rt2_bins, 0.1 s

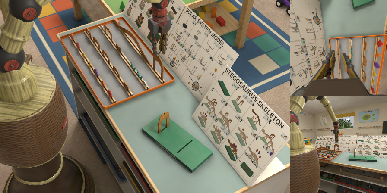R 568 385 190, 0 -1 -100, -81 -59 1, 25. Camera 744 -1068 1466, -11 67 -74, 99 16 -1

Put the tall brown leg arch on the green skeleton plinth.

0 128 128 124 128 128 129 206
